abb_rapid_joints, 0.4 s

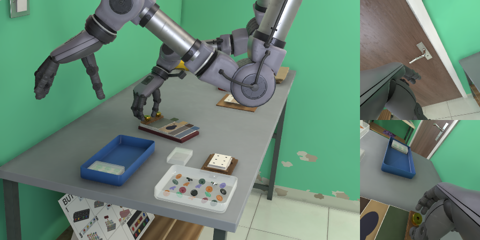R joints -9 19 89 47 -55 -51, 380 -322 52, -2 0 -100, 77 64 -1, 35, tips 15 22 124, 23 72 126, 5 72 125, -11 40 66, -27 37 59. L joints 11 5 116 4 -89 2, 506 290 317, 0 0 -100, -100 0 0, 96, tips 15 12 123, 26 -105 124, 5 -106 125, -16 -106 122, -40 -102 103. Torso joints 742. Base. Camera 297 1235 626, -2 -94 -35, -100 -1 6
T_ROB_R: MoveAbsJ [-9.0,18.7,89.1,47.0,-54.5,-51.1], vmax, fine, tool0;
T_ROB_R: g_MoveTo 35.3;
T_ROB_R: Set_thumb [14.7,21.8,124.5];
T_ROB_R: Set_index [22.7,72.0,125.6];
T_ROB_R: Set_middle [5.0,72.3,125.5];
T_ROB_R: Set_ring [-11.3,40.2,66.1];
T_ROB_R: Set_little [-27.0,37.3,59.2];
T_ROB_L: MoveAbsJ [10.6,4.8,115.8,4.3,-89.3,2.2], vmax, fine, tool0;
T_ROB_L: g_MoveTo 96.0;
T_ROB_L: Set_thumb [15.0,12.0,123.1];
T_ROB_L: Set_index [25.9,-105.4,124.4];
T_ROB_L: Set_middle [5.0,-106.2,125.3];
T_ROB_L: Set_ring [-16.1,-106.3,121.7];
T_ROB_L: Set_little [-39.7,-102.0,103.2];
Set_torso [742.2];
Set_base [0.0,0.0,0.0];

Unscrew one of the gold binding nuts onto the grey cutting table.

T_ROB_R: MoveAbsJ [-14.5,5.4,90.0,-2.3,-39.2,12.5], vmax, fine, tool0;
T_ROB_R: g_MoveTo 35.6;
T_ROB_R: Set_thumb [14.8,21.9,124.4];
T_ROB_R: Set_index [23.1,71.8,125.5];
T_ROB_R: Set_middle [5.0,71.5,125.4];
T_ROB_R: Set_ring [-11.5,40.2,66.3];
T_ROB_R: Set_little [-27.3,37.5,58.9];
T_ROB_L: MoveAbsJ [10.6,4.6,115.7,4.1,-89.2,2.1], vmax, fine, tool0;
Set_base [-0.1,-0.1,0.0];
